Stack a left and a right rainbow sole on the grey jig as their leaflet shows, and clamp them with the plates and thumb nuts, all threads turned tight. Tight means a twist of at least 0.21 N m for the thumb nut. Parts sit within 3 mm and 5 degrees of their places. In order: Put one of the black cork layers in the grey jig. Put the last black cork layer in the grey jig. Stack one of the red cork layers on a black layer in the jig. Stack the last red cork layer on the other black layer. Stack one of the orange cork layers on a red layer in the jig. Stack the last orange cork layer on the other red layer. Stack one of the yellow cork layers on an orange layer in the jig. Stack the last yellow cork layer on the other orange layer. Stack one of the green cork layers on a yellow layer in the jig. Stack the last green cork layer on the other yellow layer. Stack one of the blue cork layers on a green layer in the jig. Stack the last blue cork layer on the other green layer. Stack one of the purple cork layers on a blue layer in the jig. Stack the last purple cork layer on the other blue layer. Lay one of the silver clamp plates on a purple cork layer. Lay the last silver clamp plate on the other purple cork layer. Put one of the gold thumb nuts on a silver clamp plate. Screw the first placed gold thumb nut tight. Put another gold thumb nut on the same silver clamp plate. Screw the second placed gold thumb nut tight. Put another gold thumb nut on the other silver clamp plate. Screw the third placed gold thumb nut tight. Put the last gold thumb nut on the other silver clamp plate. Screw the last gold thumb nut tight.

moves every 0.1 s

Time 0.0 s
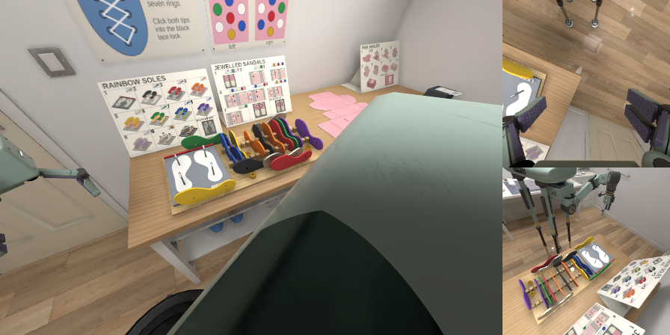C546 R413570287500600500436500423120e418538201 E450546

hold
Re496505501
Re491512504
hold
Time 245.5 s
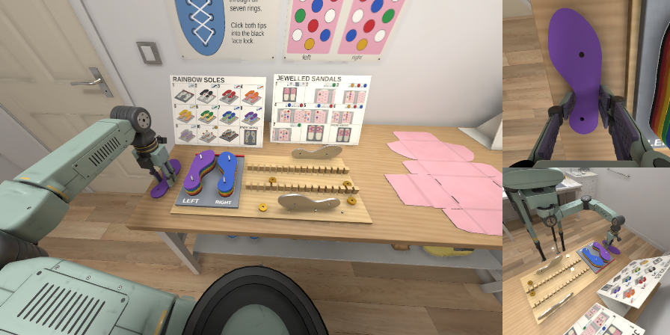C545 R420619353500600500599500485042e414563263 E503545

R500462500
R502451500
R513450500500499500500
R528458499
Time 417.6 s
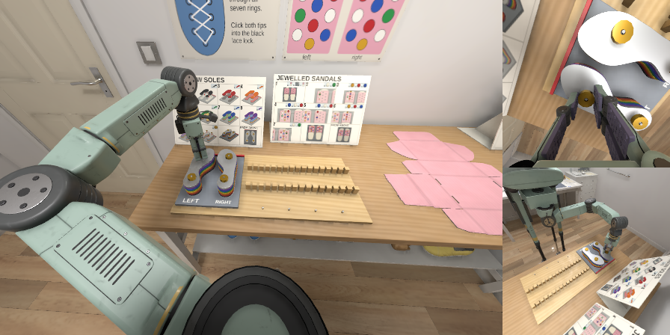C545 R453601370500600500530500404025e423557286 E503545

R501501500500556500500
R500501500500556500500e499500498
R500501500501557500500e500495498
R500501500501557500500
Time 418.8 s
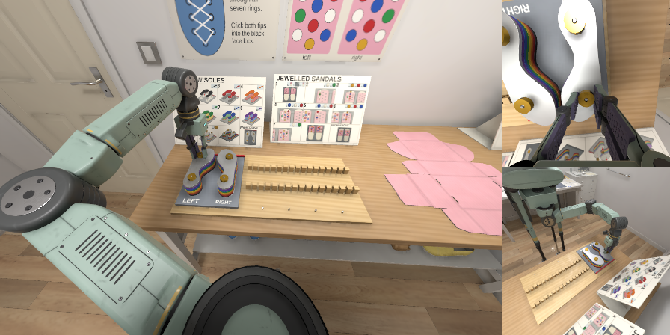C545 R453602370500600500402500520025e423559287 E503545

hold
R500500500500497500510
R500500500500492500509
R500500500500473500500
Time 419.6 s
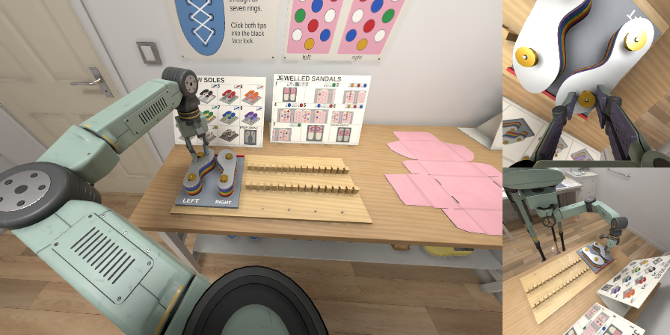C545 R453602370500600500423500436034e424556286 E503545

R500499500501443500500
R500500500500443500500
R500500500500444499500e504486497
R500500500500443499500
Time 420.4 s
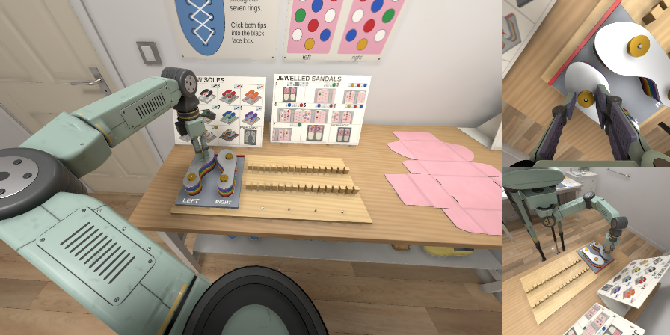C545 R453602370500600500571500430034e426548284 E503545

R500499500500442500500e499503500
R500500500500443500500
R500501500500443500500e500500500
R500500500500443500500e499502500
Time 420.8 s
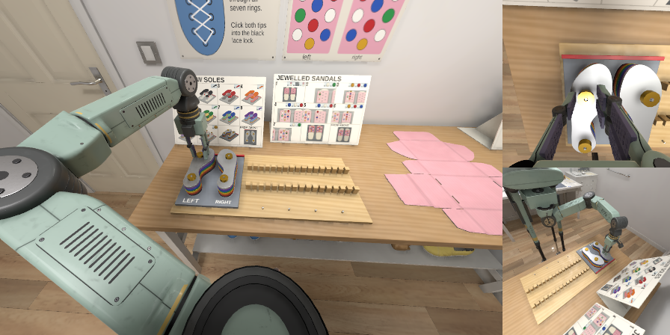C545 R453602370500600500600500506034e426547284 E503545

R500500500500443500500
R500499500500443500500e499502500
R500499500500444500500
R500501500500444500500e500500500
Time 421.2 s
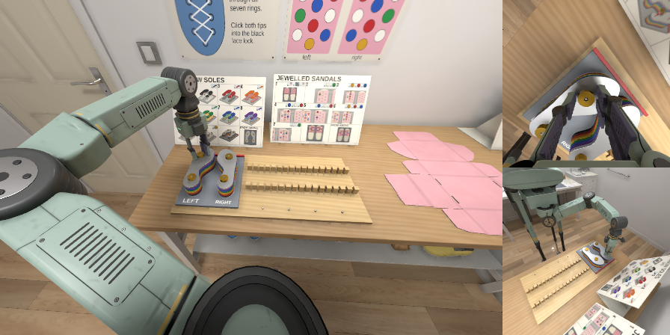C545 R453602370500600500562500578034e426548284 E503545

R500500500500443500500e499503501
R500500500500443500500
R500500500500443500500e500500500
R500500500500443500500e499504501
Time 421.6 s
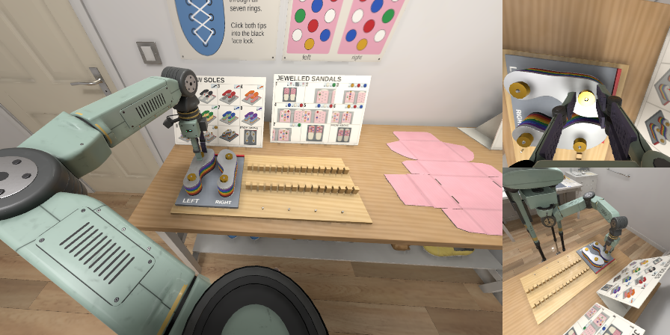C545 R453602370500600500483500599034e426547284 E503545

R500501500500443500500
R500500500500444500500
R500499500500447500466
R500500500500469500500
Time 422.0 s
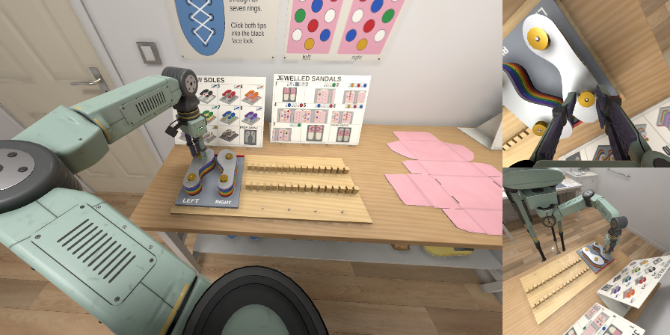C545 R453601370500600500419500559032e427544283 E503545

R500500500500494499500
R500500500500524500500
R500500500500545500500
R500500500500555500500
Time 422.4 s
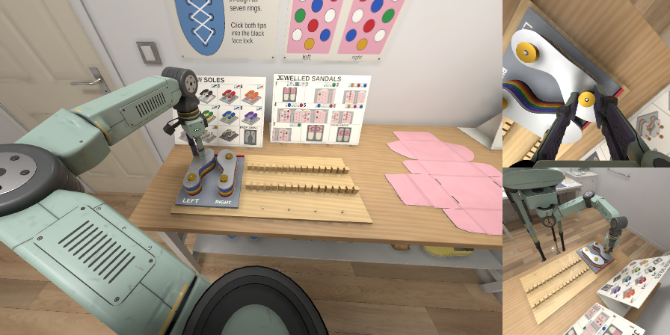C545 R453602370500600500449500586025e426546284 E503545

R500500500500558500500
R500500500500558500500e495517503
R500500500500556500500
R500500500500557500500
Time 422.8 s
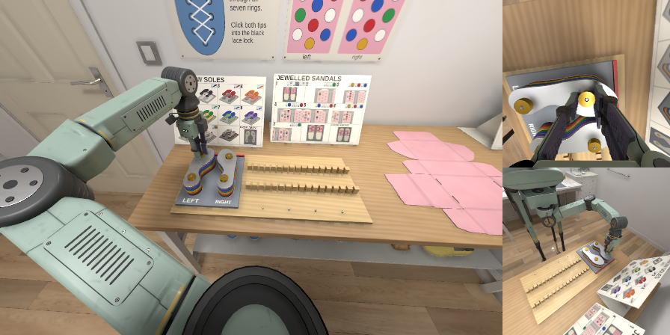C545 R453602370500600500530500595025e424552285 E503545

R500500500500557500500
R500499501500557500500
R501499500500557500500
R501499500500557500500
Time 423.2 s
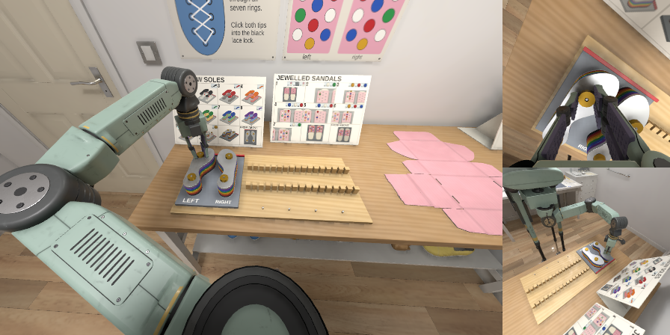C545 R453602370500600500591500541025e423556286 E503545

R501499500500557500500
R501499500500556500500e500498499
R501499500500556500500
R501499500500558500500
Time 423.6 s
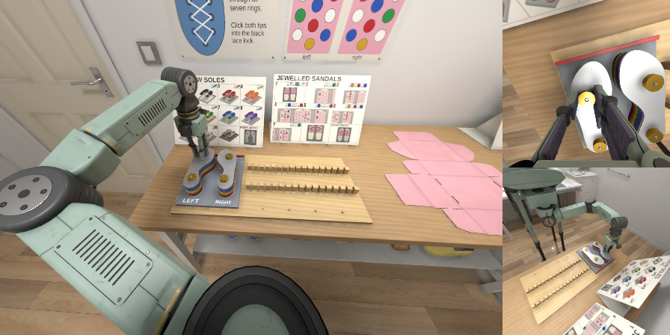C545 R453602370500600500592500460025e423558286 E503545

R501499500500558500500e501498501
R501499500500558500500e501493498
R501499499500556500500
R501499499500556500500
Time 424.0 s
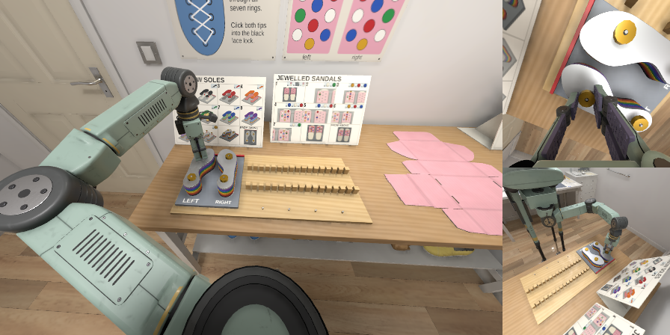C545 R453602370500600500531500405025e423558286 E503545

R501499499500557500500e500499499
R501499499500557500500e501494499
R501499499500557500500
R500499499500556500500
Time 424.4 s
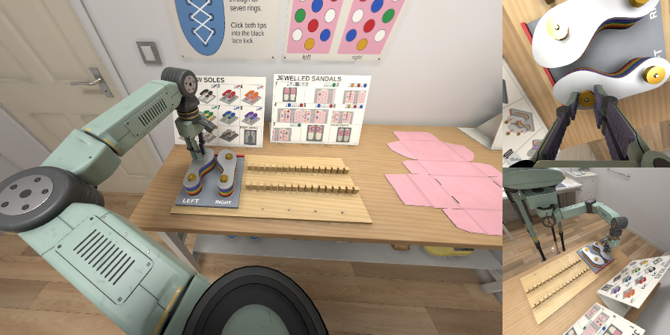C545 R453602370500600500450500413025e423558286 E503545

R500499499500556500500e501495499
R500499499500557500500
R500499499500558500500
R500499499500557500500
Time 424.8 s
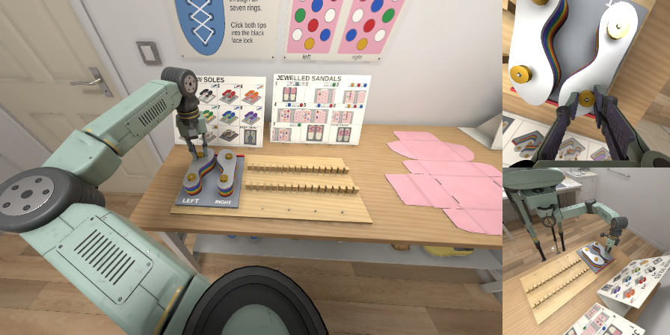C545 R453602370500600500402500479025e423559287 E503545

R500499499500553500500
R500499499500533500500
R500499500500513500500
hold
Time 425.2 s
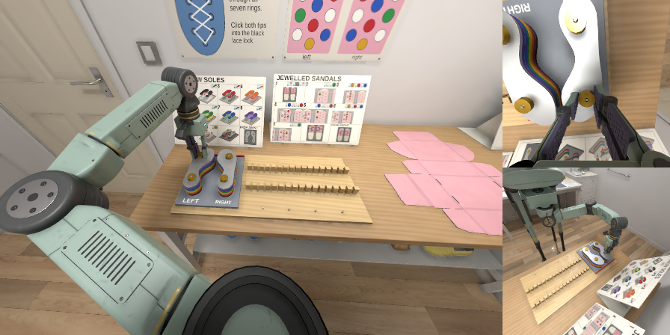C545 R453602370500600500402500519025e423561287 E503545

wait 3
R499498500
hold
hold
R500498500500498500510
R500499500500493500509
R500499500500474500500
R500499500500455500500e501489496
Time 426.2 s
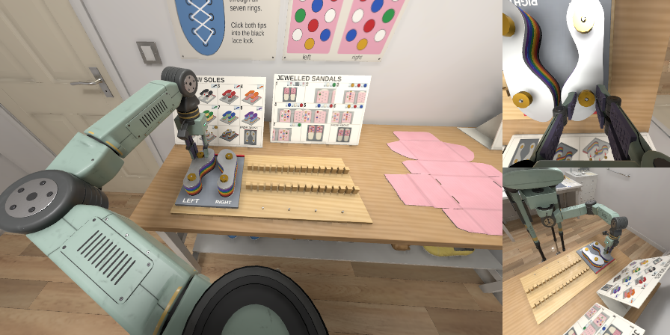C545 R453602370500600500400500501034e423560287 E503545

R500500500500446500500
R499500500500444500500
R500500500500443500500
R500500500500443500500
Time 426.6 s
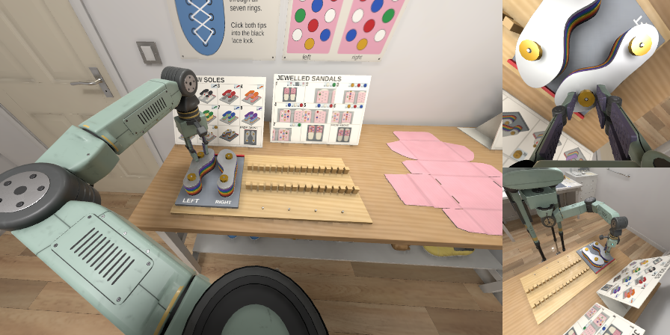C545 R453602370500600500430500429034e424555286 E503545

R500500500500443500500
R500500500500443500500
R500500500500443500500
R500500500500443500500
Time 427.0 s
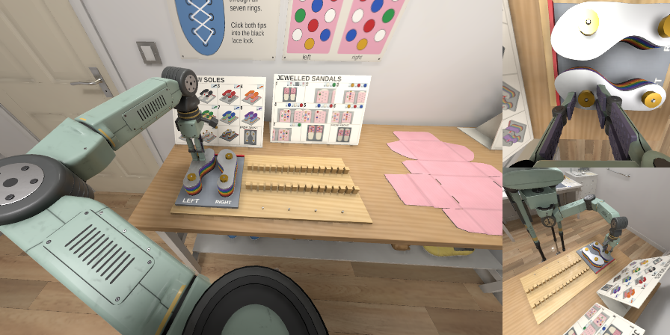C545 R453602370500600500507500400034e425551285 E503545

R500500500500444500500
R500500500501443500500e500497498
R500499500501442500500
R500500500500444500500e501497499
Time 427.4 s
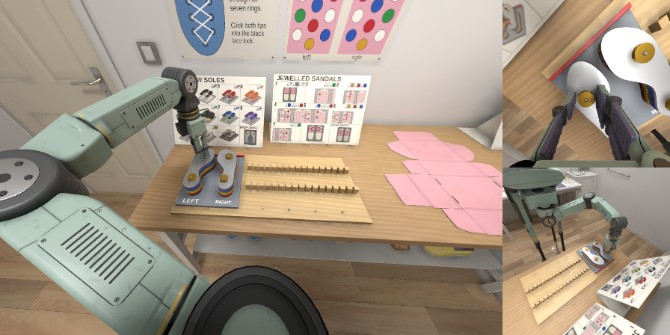C545 R453602370500600500579500438034e426548284 E503545

R500500500500443500500e499503501
R500500500500444499500
R500500500500443500500e501497499
R500500499500443500500e500501500
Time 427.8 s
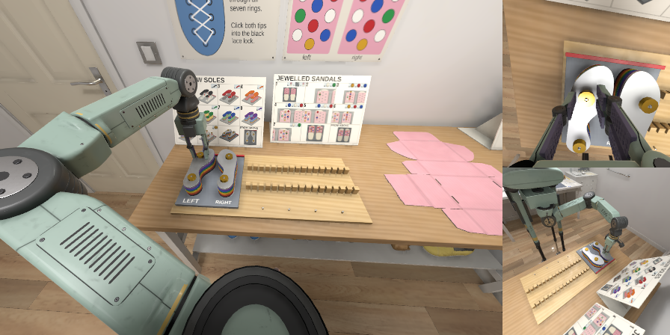C545 R453602370500600500598500517034e426547284 E503545

R501500500500444500500
R500500500500443500500e500500500
R500499500500443500500e499502501
R500501500500444500500
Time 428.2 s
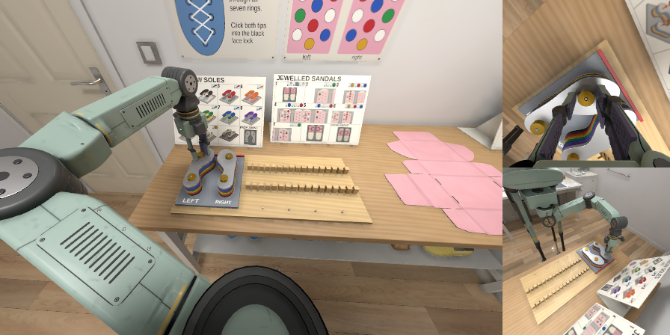C545 R453602370500600500553500585034e426548284 E503545

R500500500500444500500e500501500
R500500500500443500500e500501500
R500500500500443500500e500500500
R500499500500443500500e499502500
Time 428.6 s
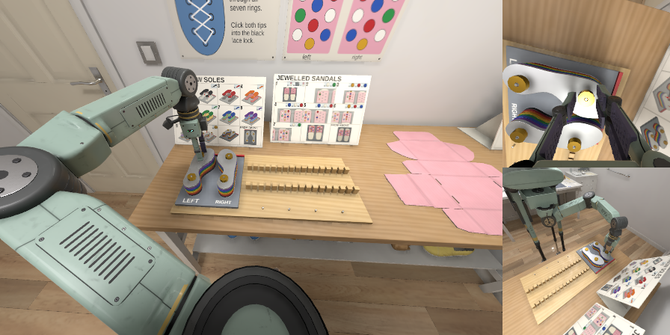C545 R453602370500600500473500596034e426547284 E503545

R500500500500443500500
R500501500500448500466
R500500500500467500500
R500499500500495500500
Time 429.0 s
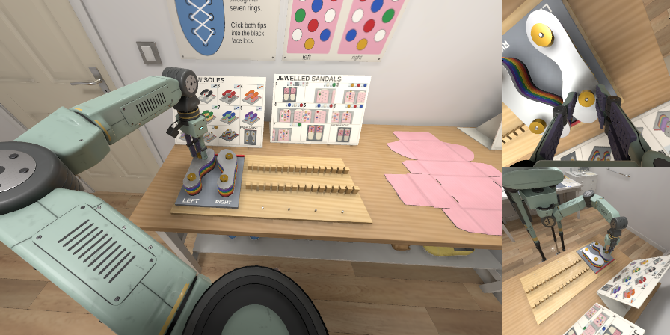C545 R453602370500600500418500557030e427545284 E503545

R500500500500524500500
R500500500500545500500e494516502
R500500500500555500500
R500500500500557500500
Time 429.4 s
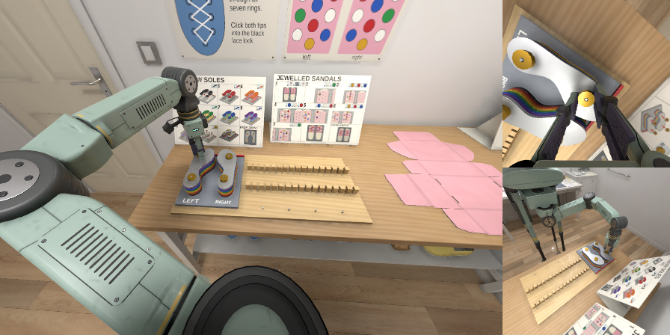C545 R453602370500600500459500591025e425549284 E503545

R500500500500557500500
R500500500500557500500
R500500500500558500500
R500500500500556500500
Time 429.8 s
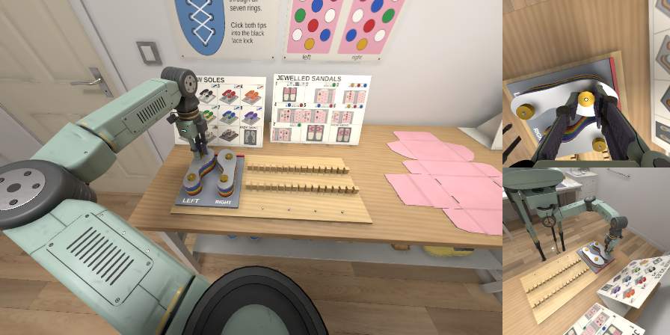C545 R453602370500600500540500592025e424554285 E503545

R500500500500558500500
R500500500500558500500
R500500500500558500500
R500500500500557500500e501498501
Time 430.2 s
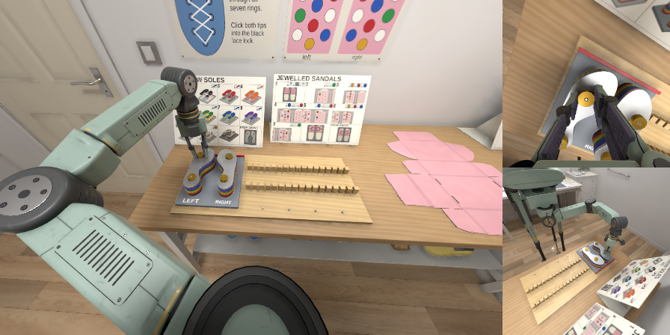C545 R453602370500600500595500531025e423559286 E503545

R500500500500557500500
R500500500500556500500
R500499500500557500500e500499500
R500499500500558500500e501493498
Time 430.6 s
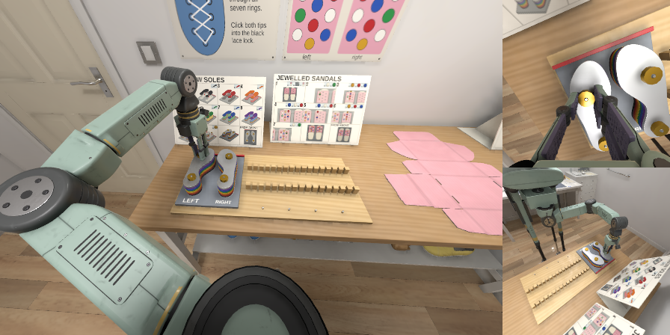C545 R453602370500600500587500450025e423558286 E503545

R500499500500556500500
R500499500500556500500
R500499500500558500500e500500500
R500499500500557500500e501494498
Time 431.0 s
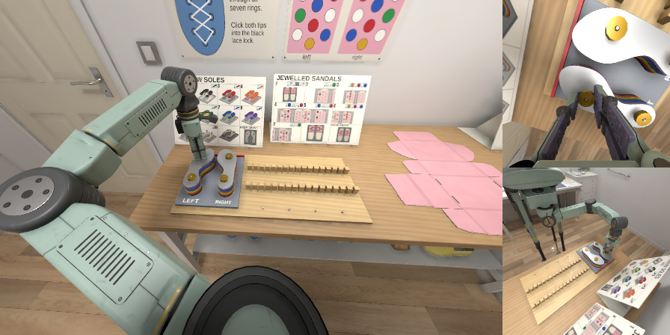C545 R453602370500600500521500402025e423558287 E503545

R500499500501557500500
R500499500501557500500
R500499500500556500500e500497498
R500499500500556500500e501493498
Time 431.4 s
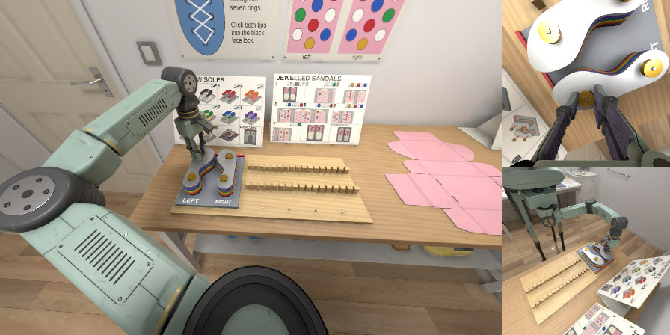C545 R453602370500600500441500419025e423558287 E503545

R500499500500556500500
R500499500500557500500
R500499500500557500500
R500499500500554500500
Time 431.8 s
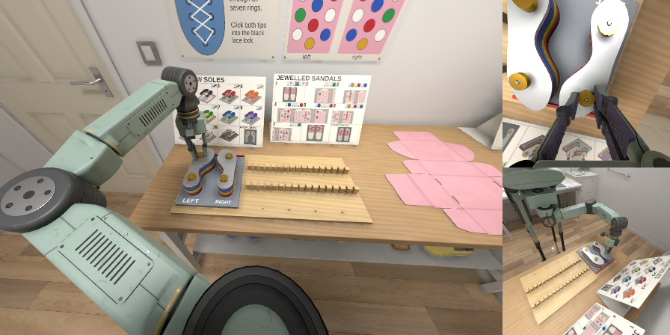C545 R453602370500600500401500490025e423560287 E503545

R500499500500533500500
R500499500500512500500
hold
hold
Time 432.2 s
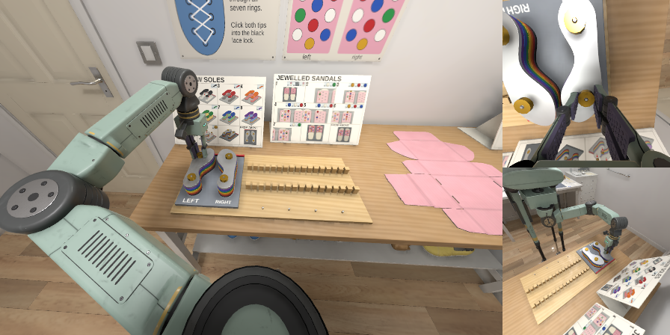C545 R453602370500600500402500519025e423561287 E503545

R500499500500498500510
R500500500500493500509
R500500500500474500500
R500500500500455500500
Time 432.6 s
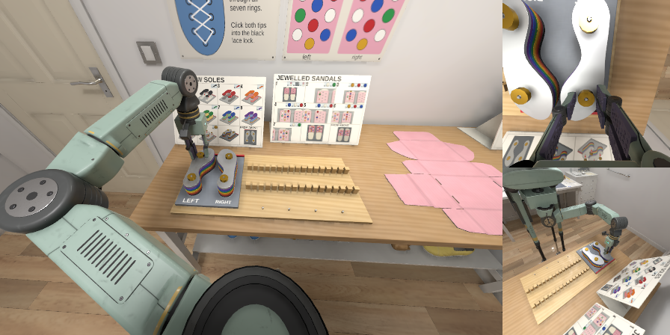C545 R453602370500600500400500494034e423561287 E503545

R500500500500445500500
R500500500500442500500
R500500500500442500500
R500500499501442500500
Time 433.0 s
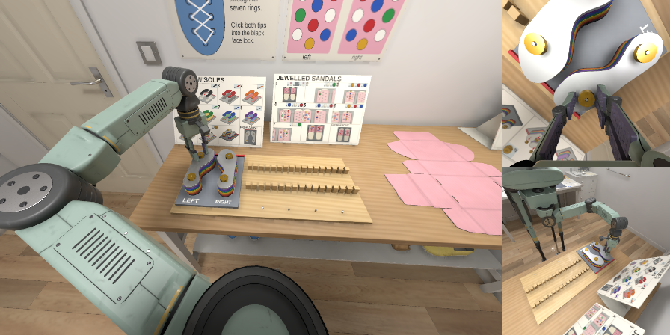C545 R453602370500600500439500421034e424557287 E503545

R500500500501444500500
R500500500500444499500
R500500500500444499500
R500500500500442500500
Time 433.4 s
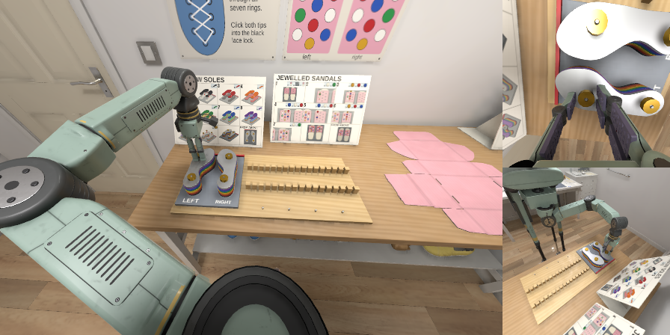C545 R453602370500600500516500401034e424552285 E503545

R500500500500443500500
R500500500500443500500e505483497
R500500500500443500500e502492498
R500499500500443500500e500499500
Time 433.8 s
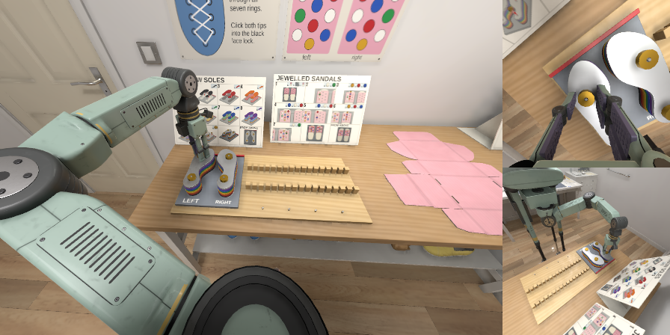C545 R453602370500600500585500447034e426548284 E503545

R500500500500444500500
R500500500500443500500e500501500
R500500500500443500500
R500501500500443500500e500500499
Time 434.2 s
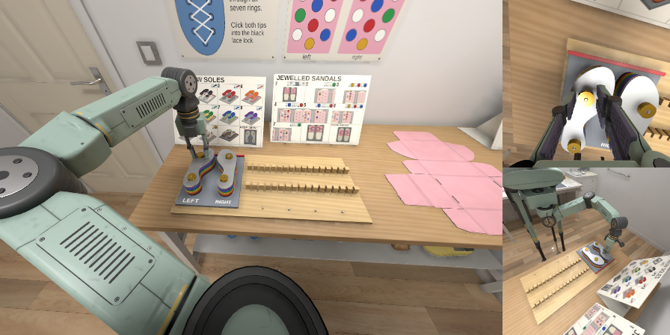C545 R453602370500600500597500526034e426547284 E503545

R500499500500442500500e499502500
R500500500500442500500
R500500500500443500500e499502500
R500500500500443500500e499503500
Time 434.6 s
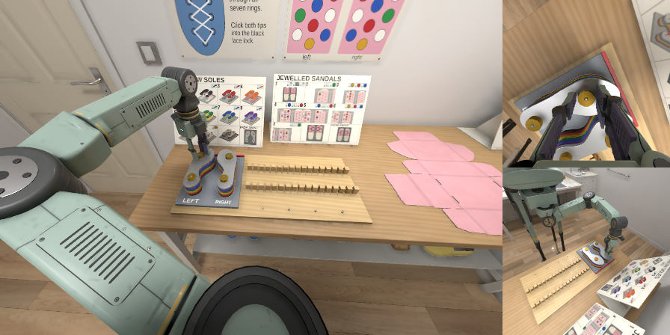C545 R453602370500600500544500590034e426547284 E503545

R500501500500444500500
R500500500500443500500e500500500
R500499500500442500500e499502501
R500500500500444500500
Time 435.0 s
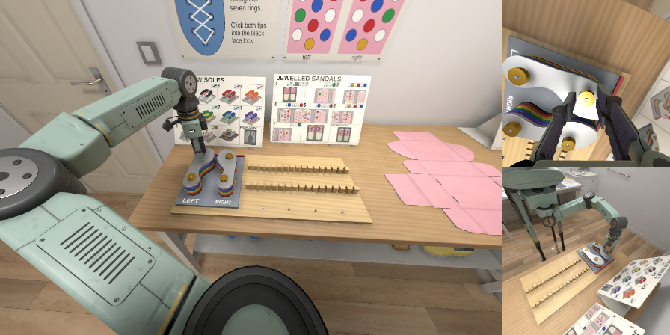C545 R453602370500600500463500593034e426548284 E503545

R500500500500444500500
R500500500500447500466
R500500500500467500500
R500500500500495500500
